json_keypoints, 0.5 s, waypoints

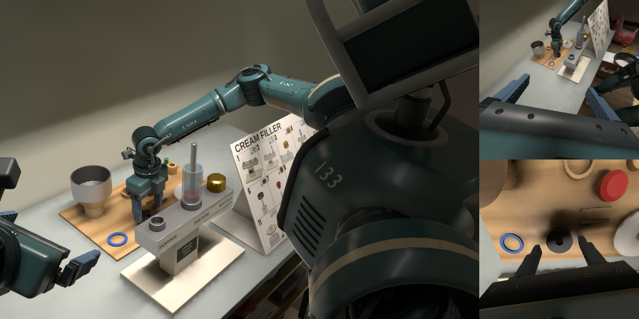R 478 -360 46, 0 -1 -100, -39 -92 1, 72. L 457 119 374, 1 -83 -56, -96 15 -24, 110. Base. Camera 209 496 761, 4 -85 -52, -99 -11 10
{"right": {"points": [478.3, -358.4, 166.3, 496.1, -317.7, 45.7, 460.6, -402.2, 46.8]}, "left": {"points": [455.8, 218.7, 441.7, 395.0, 129.1, 358.6, 519.7, 109.9, 389.9]}, "base": [0.0, 0.0, 0.000]}

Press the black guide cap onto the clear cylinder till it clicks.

{"right": {"points": [477.8, -358.2, 142.3, 496.0, -317.7, 21.7, 460.7, -402.2, 22.8]}, "left": {"points": [455.9, 218.9, 442.1, 395.2, 129.3, 359.0, 519.9, 110.0, 390.2]}, "base": [-0.2, 0.0, 0.000]}
